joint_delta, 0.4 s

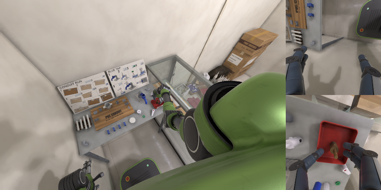R joints 30 23 52 30 -55 119, 566 -466 50, -9 -4 -100, -95 -29 10, 48, tips 0 -33 145, 12 33 146, -12 32 146. L joints 0 -41 138 0 -112 0, 243 220 194, 43 0 -90, -90 0 -43, 126, tips 0 75 145, 12 -74 147, -12 -74 147. Torso joints 836. Camera 97 -37 983, 52 -29 -80, -48 -88 0

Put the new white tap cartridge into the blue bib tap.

R498469680460369582499t500501500i500501500m500501500
